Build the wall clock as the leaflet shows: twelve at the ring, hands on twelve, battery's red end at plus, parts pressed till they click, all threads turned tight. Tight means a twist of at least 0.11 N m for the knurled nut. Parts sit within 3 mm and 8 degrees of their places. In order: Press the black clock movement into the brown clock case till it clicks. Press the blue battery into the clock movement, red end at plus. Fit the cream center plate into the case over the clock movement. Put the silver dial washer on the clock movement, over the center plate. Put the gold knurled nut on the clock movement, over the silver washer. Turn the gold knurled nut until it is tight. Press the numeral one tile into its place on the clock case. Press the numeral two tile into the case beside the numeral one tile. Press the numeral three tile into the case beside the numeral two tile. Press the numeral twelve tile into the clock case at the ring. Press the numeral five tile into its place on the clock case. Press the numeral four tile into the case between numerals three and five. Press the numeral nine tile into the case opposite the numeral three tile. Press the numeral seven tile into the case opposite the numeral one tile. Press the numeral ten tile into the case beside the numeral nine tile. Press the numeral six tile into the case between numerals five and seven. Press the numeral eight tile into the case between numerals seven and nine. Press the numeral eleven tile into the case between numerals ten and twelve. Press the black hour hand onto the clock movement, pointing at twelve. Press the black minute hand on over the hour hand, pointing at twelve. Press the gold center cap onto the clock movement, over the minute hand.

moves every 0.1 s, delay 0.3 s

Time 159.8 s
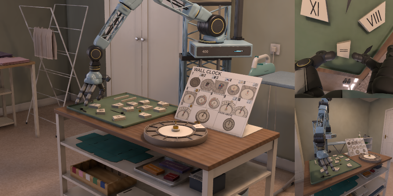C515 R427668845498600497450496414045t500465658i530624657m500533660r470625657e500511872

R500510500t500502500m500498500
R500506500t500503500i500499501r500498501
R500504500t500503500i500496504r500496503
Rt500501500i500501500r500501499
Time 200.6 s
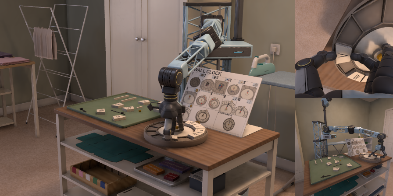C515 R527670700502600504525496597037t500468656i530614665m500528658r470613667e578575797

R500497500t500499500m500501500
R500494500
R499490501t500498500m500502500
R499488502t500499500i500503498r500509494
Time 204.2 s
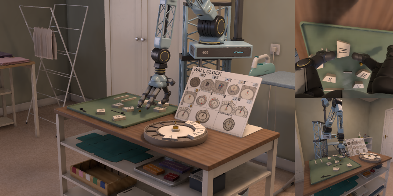C515 R518668825497600497432496427044t500465657i530624657m500532660r470625657e543487845

R500500500
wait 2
R500501500
R500505499
R500510499500499500500
R500511500
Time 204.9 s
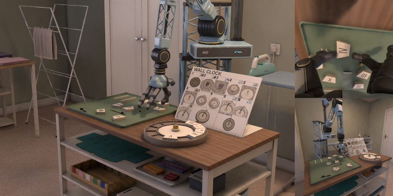C515 R518668825497600497431496427044t500465657i530624657m500532660r470625657e543487845

R501509500t500502500m500499500
R501506500t500503500i500498502m500498500r500498502
R500504500t500502500i500501500m500499500r500499500
Rr500499500
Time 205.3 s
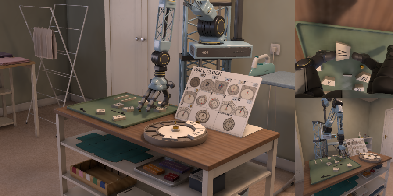C515 R518673825497600497432496427044t500465657i530624657m500532660r470625657e540491843

R500501500r500501499
Rt500502500m500499500
R500500500t500505500m500496500
hold
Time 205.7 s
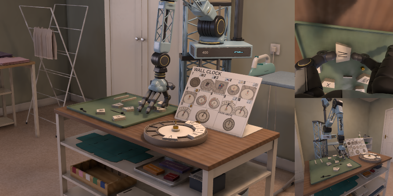C515 R518674825497600497432496427041t500467657i530625656m500531660r470624657e540492843

Rt500499500m500496500
Rt500499500m500499500
Rt500500499i500497502m500498499r500497503
Rt500501500i500496504r500494505
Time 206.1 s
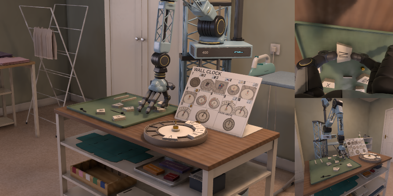C515 R518674825497600497432496427036t500470658i530625657m500529660r470625657e540492843

Rt500502500i500495505r500493506
R500499500i500494505m500498500r500496503
R500498500i500497503r500496503
R500498500
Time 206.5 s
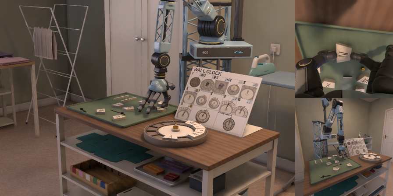C515 R518674825497600497432496427036t500469658i530622659m500528660r470620661e540492843

Rr500497502
hold
hold
R500497500t500502499i500501499m500496498r500498502
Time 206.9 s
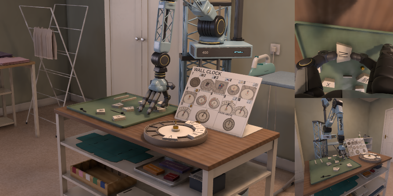C515 R518673825497600497432496427036t500469658i530617664m500528660r470615664e540491843

R500492500t500503499i500499500r500495503
R501484500i500498501m500495498r500493505
R501475498500502500500
R502464488500508500500i500502499r500495503
R504458477500514500500
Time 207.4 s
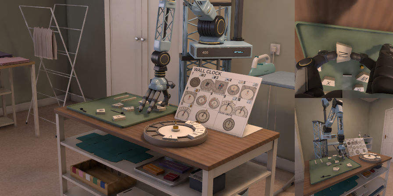C515 R518670824497600497432496427036t500469658i530613667m500528660r470611667e542488844

R508467465501520500500e545485490
R509480457501523500500e537497484
R508489452501524500500e534506477
R510495448500526500500
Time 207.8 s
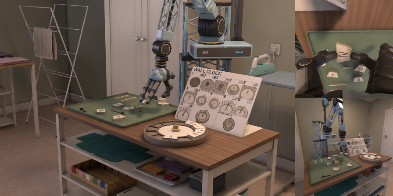C515 R520654816496600498419496442036t500469658i530614666m500528660r470606670e558479844

R512498444500527501500
R512500441500529501500
R512499438500530501500
R512499437500531500500
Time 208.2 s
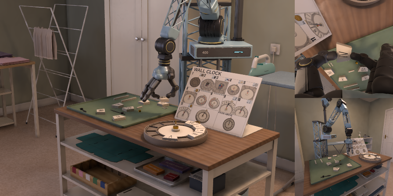C515 R524651793496600500403496477036t500469658i530614666m500528660r470606670e573484832

R513499437499531500500
R512500437499531501500
R512500438499531501500
R513500437499531501500
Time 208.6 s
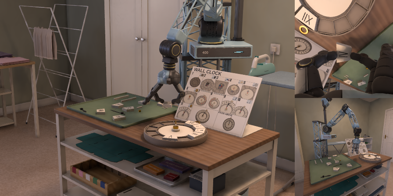C515 R529651766497600502403497524036t500469658i530614666m500528660r470606670e589497818

R512499437499531501500
R512499438499531500500
R512500439499530500500
R510502444499527500500
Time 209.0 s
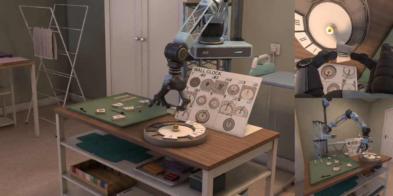C515 R534650739497600504425495566036t500469658i530614666m500528660r470606670e599515807

R509503448499525500500
R507510454499520500500
R506519460498514500500
R505526467498509500500
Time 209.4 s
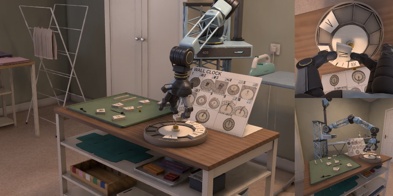C515 R539651714499600505459495591036t500469658i530614666m500528660r470606670e598536799

R502525481
R499521493
R498512498
R499505500
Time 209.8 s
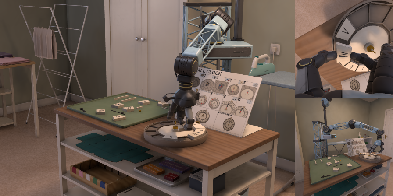C515 R542660700499600506473494596036t500469658i530614666m500528660r470606670e591556796

R499501500
hold
R499500500
hold
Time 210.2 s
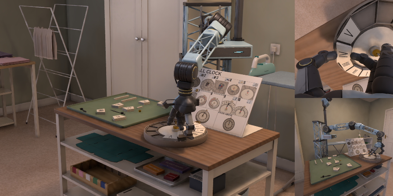C515 R542664700499600504473496596036t500469658i530614666m500528660r470606670e590558795

hold
R500504500500501500500
R501507499i500499500m500496499
R501509499i500500499m500497499r500501499
R500508500t500502499i500500499r500503499
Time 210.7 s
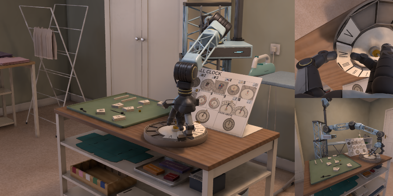C515 R542664699499600504474496596036t500469658i530614666m500528660r470606670e589559795

R500509500i500497502r500504498
R500508500i500498502r500504498
R499508500i500499501r500503498
R499511500i500501499r500503498
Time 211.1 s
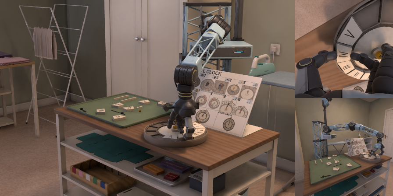C515 R542668699500600504474496596036t500469658i530613666m500528660r470609669e589562795

R499513501m500497500r500503498
R499514501i500502499
R500514501i500502499r500502498
hold
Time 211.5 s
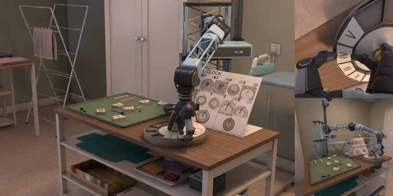C515 R542670699499600504474496596037t500470657i530612667m500530658r470612667e588563795

hold
R499505501t500501500m500498501r500501500
R499500501t500500501m500499500r500499501
R499497501t500499500m500501500r500499501
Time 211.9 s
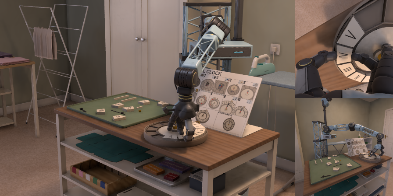C515 R542670699499600504474496596037t500470656i530614666m500530658r470614665e588564795

R500493501
R500489500t500499499
R499486500t500498500i500502498r500503498
R496483504t500497500i500506495m500501501r500507495
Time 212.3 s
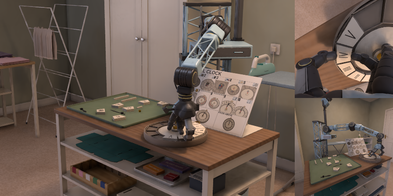C515 R542669699500600504474496596038t500469657i530614666m500530658r470613666e589562795

R491481510t500497501i500508494m500502502r500509493e507481501
R480483523500499500500i500508494r500508494
R469489535500497500500i500505496r500505495
R461494543500495500500i500502498r500503497
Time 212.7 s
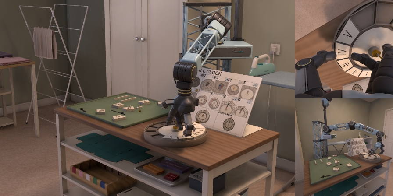C515 R540662701499600504474496596041t500466657i530619662m500531659r470619662e590555796

R458499547500494500500i500501499m500501500r500502498
R460502549501493500500i500502498r500505496
R462502551501493500500
R464501553500493500500
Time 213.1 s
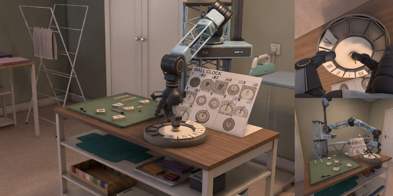C515 R524659719499600503467497594044t500465658i530622659m500532660r470620661e589540799

R466502554500493500500r500501499e486477509
R468502554501493500500e485479510
R470502555501493500500e482479511
R469501556501493500500e479478513
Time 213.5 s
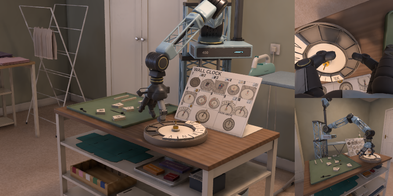C515 R509660742500600502457498590044t500465658i530622659m500533660r470625657e583528803

R471502557501493500500
R472503557501493500500
R472502557500493500500
R473502557500493500500
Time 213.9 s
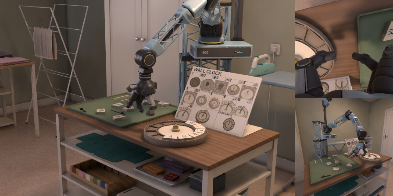C515 R496661766499600502447498585045t500465658i530622659m500533660r470625657e573518809

R474502558501494500500
R475502558501494500500
R474502558500493500500
R474502558500493500500
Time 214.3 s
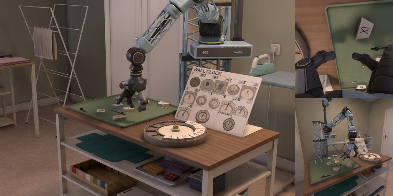C515 R484662791499600502438498579045t500465658i530622659m500533660r470625657e560510817

R475503558500493500500
R475502558500493500500
R475502558500494500500
R475503555500496500500
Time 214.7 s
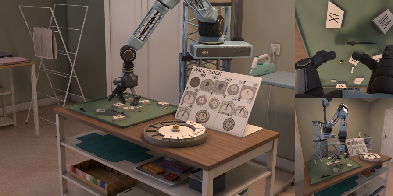C515 R473663816499600502430498571045t500465658i530622659m500533660r470625657e545504828

R478506550501498500500
R484507537501499500500
R490508523e486506509
R496506511e493506502
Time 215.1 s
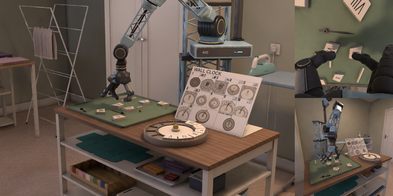C515 R462665840498600502425498566045t500465658i530622659m500533660r470625657e531502841

R499504504e497504500
R500502501500500500500e499502499
R500501500
hold
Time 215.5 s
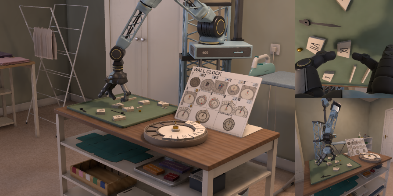C515 R460668847499600502425498566045t500465658i530622659m500533660r470625657e526504844

hold
hold
R500505500
R499510499
R499512499
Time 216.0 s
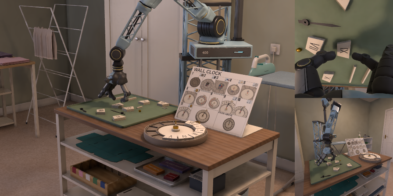C515 R460668847499600502425498566045t500465658i530622659m500533660r470625657e526504843

R499510500t500502500m500498500
R500507500t500503500i500502498r500498501
R500504500i500499500r500496503
Rt500501500i500503497r500501499
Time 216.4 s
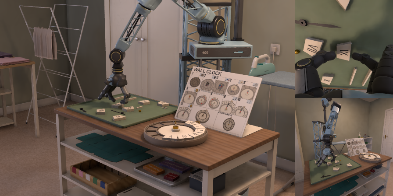C515 R460672847499600502425498566045t500465658i530622659m500533660r470625657e524507843

Ri500505496
Rt500501500i500506495m500499500
Rt500505500m500495500
hold
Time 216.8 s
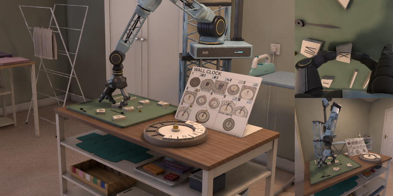C515 R459674847499600502425498566040t500468658i530619662m500531660r470623658e524508843

Rt500499500m500495500
Rt500499500m500499500r500499501
Rt500500499i500498502m500498499r500496504
Rt500502499i500496503m500498499r500493506
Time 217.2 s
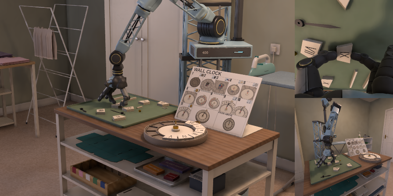C515 R459674846499600502425498566036t500470658i530625657m500529660r470625656e524508843

Ri500496504
R500499500i500497503r500497502
Ri500495504r500497502
R500498500i500497502r500497502
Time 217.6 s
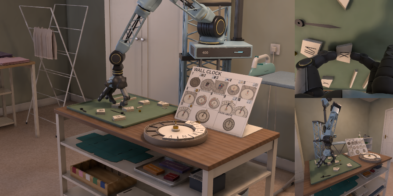C515 R459674847499600502425498566036t500469658i530622660m500528660r470621660e524508843

Ri500499501
hold
hold
R500497500t500503499i500502498m500496498r500497502
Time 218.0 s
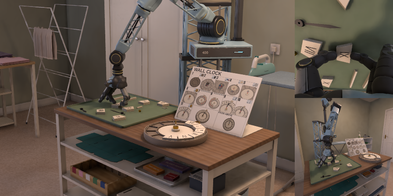C515 R459673846499600502425498566036t500469658i530614666m500528660r470617663e524508843

R501493500i500499501r500495504
R503486496i500497502r500494505
R506481489i500495503r500493504
R514481474i500496503r500495503
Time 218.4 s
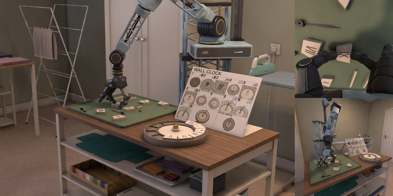C515 R459673846499600502425498566036t500469658i530618663m500528660r470615665e524507843

R523485459i500495504r500498501
R528491450i500494504r500498501
R530496446500501500500i500497502
R531498445i500501499
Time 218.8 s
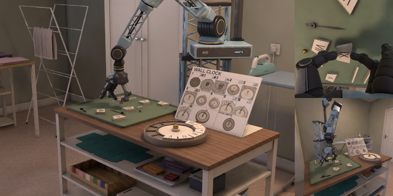C515 R464665839499600501425498566036t500469658i530614666m500528660r470607670e534502838

R531498444500501500500i500499500
R530498445500501500500
R530497445500501500500
R530497445500501500500i500497502
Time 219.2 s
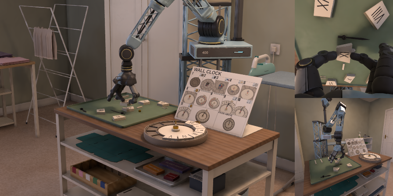C515 R477663815499600502426498567036t500469658i530611668m500528660r470605671e549503827

R531498444500501500500
R531498444
R530498445499501500500
R530498445
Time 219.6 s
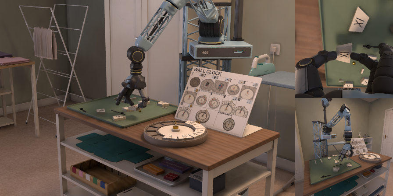C515 R490662791499600502427498568036t500469658i530607670m500528660r470605671e564508817

R530499445500501500500
R529500448500501500500
R526502453e522519487
R519504465
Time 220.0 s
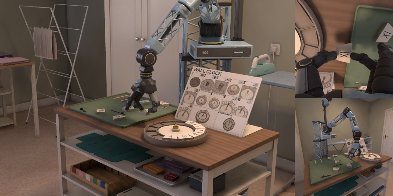C515 R503661766499600502428498569036t500469658i530606671m500528660r470605671e576515810

R513506478
R505505490
R501504497
hold
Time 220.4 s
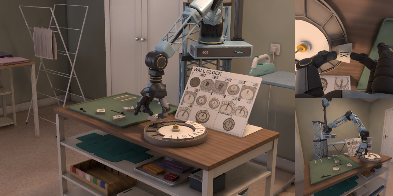C515 R513663748499600503429497570036t500469658i530606671m500528660r470605671e583522805

hold
hold
R500500500
hold
